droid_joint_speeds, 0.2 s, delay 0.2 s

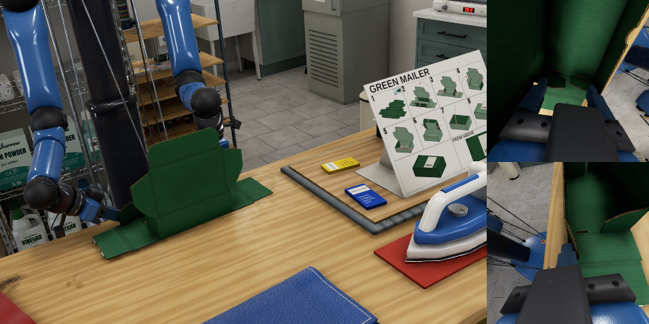R joints 16 10 76 47 -105 -108, 455 -159 941, -10 76 -65, 99 13 0, 0. L joints -14 15 91 0 -106 -71, 509 104 982, 1 0 -100, -100 -9 -1, 78. Torso joints 830. Base. Camera 1638 -348 1624, -81 38 -44, 47 87 -11

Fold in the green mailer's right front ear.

[-0.26, 0.07, -0.10, 0.06, 0.19, 0.14, 1.00, 0.00, 0.00, 0.00, 0.00, 0.00, 0.00, 0.15, 0.000, 0.000, 0.000, 0.00]
